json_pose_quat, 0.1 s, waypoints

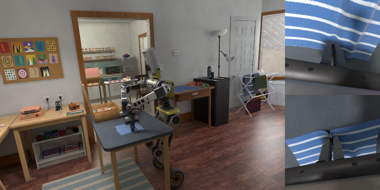R 429 101 813, 0 0 -100, -100 -1 0, 6. L 426 277 813, 1 1 -100, -100 -1 -1, 6. Base. Camera 817 1611 1416, -35 -91 -21, -93 37 -7
{"right": {"position": [0.429, 0.101, 0.813], "rotation": [0.001, -0.711, 0.703, 0.000], "gripper": 0.006}, "left": {"position": [0.426, 0.277, 0.813], "rotation": [0.004, -0.712, 0.702, 0.000], "gripper": 0.006}, "base": [0.000, 0.000, 0.000]}

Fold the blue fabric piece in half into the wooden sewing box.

{"right": {"position": [0.430, 0.100, 0.810], "rotation": [-0.001, -0.711, 0.703, -0.002], "gripper": 0.000}, "left": {"position": [0.426, 0.278, 0.810], "rotation": [-0.003, -0.715, 0.699, 0.001], "gripper": 0.008}, "base": [0.001, 0.000, -0.001]}
